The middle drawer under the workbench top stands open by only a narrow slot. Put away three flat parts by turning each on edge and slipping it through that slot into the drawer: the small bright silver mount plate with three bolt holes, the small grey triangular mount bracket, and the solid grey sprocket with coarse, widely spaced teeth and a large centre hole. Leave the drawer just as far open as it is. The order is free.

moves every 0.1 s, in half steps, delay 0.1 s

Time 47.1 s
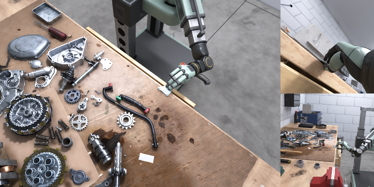C562 R540687353420532449478406476010t515533624i524559625m506557625r490540566e580688411

Rt499504500i500495500m500495500
Rt499504500i500495500m500496500
Ri500495500
Rt501505498i499498499m500497498r500500499
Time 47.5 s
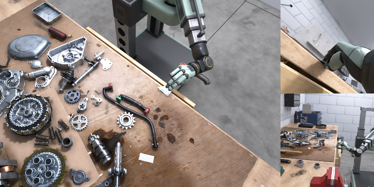C562 R540687353420532449478405476002t515536625i524554626m506552626r490540566e580688411

Rt501510496i498496497m499495496r500500497
Rt502514495i498494497m499493496
R500498498m499494497r500500497
R502484500m500494497r500500497
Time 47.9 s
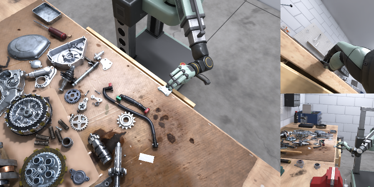C562 R540687353420532449478405476000t515538624i524553625m506552625r490540563e580688411

R504470502
R507454507507500493500t501512496r500500497
R511446511515500487500
R513446513522500478500m499493497r500501497
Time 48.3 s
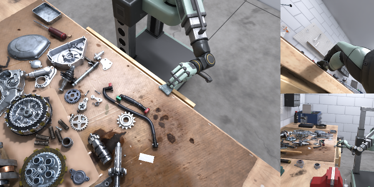C562 R540682354421535450476407474000t515539624i524553625m507552625r490540560e580684412

R513456513528500476500
R513468511530500473500
R511476509532500471500r500501499
R509482507532500471500
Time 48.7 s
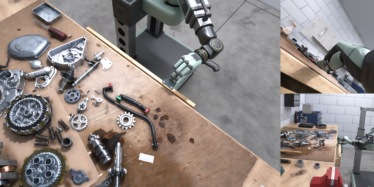C562 R543676356427554458462417459000t515539624i524553625m506552625r490541557e582669416

R506488505532498471500
R504490504530498471500r500501499
R504492504530500471500
R506492501526500476500
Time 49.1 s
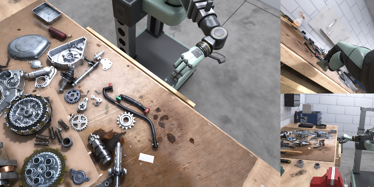C562 R544675358439573470449434444000t515539624i524553625m506552626r490543556e581656416

R504494502522500480500
R504496502515500487500
hold
hold
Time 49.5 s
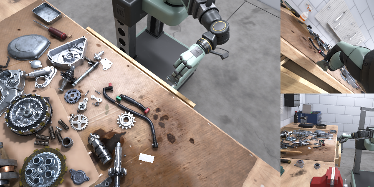C562 R545674358448583479442448437000t515539624i524553625m506552626r490543556e580648413

hold
R500524498493500507500
R500550498485500513500
R500576498481500518500
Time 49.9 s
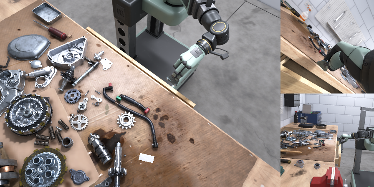C562 R545676358447582478443446438000t515539624i524553625m506552626r490543556e580649413

R498586498483500517500
R496580496489500511500
R495566492
R493546491
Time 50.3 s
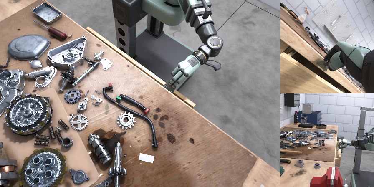C562 R544690358440574471448436444000t515539624i524553625m506552626r490543556e581665415

R493530491
R496516494
Rt500508497i499495498m499494496
Rt500503499i500498499m500498499
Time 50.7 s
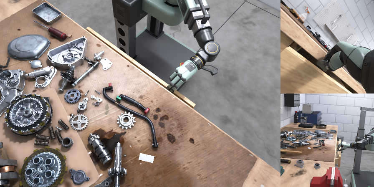C562 R543696356440574471448436444000t515539624i524553625m506552626r490543556e580671414

Rt500499500i500501500m500501500
hold
Ri500501500m500501500
Rt500500499i500501500m500501500
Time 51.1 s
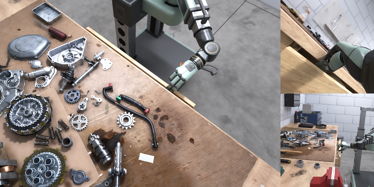C562 R543696356440574471448436444002t515536624i524554625m506553626r490543556e580671414

Rt500498500i500503500m500503500
Rt500496501i500506500m500507500r500498504
Rr500499505
Rr500499505
